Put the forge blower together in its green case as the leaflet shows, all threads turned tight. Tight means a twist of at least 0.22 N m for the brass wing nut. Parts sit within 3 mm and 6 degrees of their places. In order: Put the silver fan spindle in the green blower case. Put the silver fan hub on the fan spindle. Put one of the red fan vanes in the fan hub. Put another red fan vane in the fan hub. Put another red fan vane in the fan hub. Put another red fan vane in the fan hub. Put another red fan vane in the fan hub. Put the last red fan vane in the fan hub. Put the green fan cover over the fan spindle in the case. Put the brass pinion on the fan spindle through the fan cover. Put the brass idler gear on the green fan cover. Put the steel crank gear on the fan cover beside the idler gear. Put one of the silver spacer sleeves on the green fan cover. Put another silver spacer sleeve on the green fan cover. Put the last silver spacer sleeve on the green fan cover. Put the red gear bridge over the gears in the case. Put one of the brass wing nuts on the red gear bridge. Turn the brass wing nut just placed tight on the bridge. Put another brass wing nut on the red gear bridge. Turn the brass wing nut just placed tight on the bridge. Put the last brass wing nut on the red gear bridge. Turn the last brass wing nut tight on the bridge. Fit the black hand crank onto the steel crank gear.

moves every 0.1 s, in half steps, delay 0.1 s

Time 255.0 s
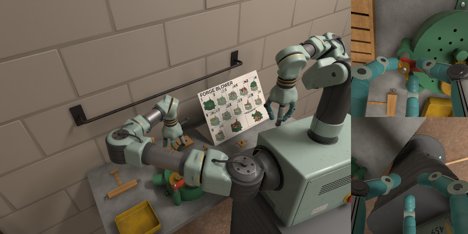C536 R589636428500600500566500425029t500477646i520511646m480511646e643587472 L485682444500600500594500465027t500520646i519485648m480495647e452616382

Lt500505500i498515495m501485500
Lt500506500i500514495m498483500
Lt500505500i501514495m498482500
Lm498481500
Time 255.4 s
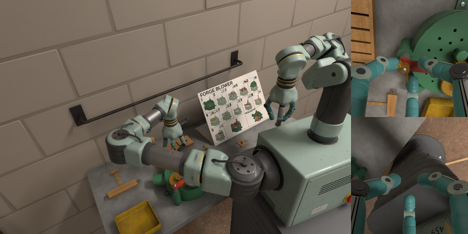C536 R589636429500600500566500425029t500477646i520511646m480511646e643587472 L485682444500600500594500465030t500523646i519486647m480494646e452616382

L502494499i501515496m498480501
Li502515496m498480501
L502490499i502515497m498479502
L503476501i502516497m498479502
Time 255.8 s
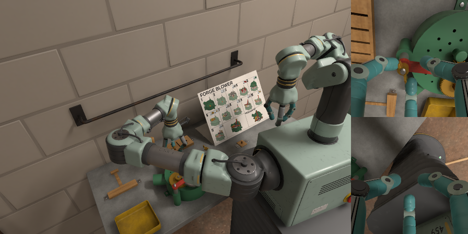C536 R589636428500600500566500425029t500477646i520511646m480511646e643587472 L485682444500600499594499465033t500526646i520486646m479491645e452616382

L506460505502500499500i502516497m497478502
L525454513500494500500m500494500
L543460524500484500500i499499500m500511500
L568470542500472500500i501492503m501515500
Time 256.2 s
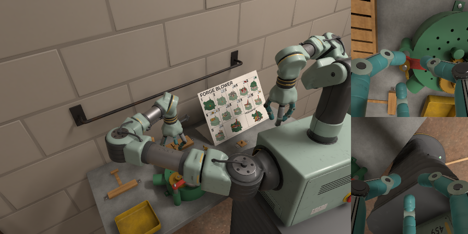C536 R589636429500600500566500425029t500477646i520511646m480511646e643587472 L486678445500600500594500466042t500526646i523500643m477471647e452614383

L584478555500462500500i501490503
L595484562500456500500i499491502m501506500
L599486563500452500500i499494501
L599486563500450500500m500502500
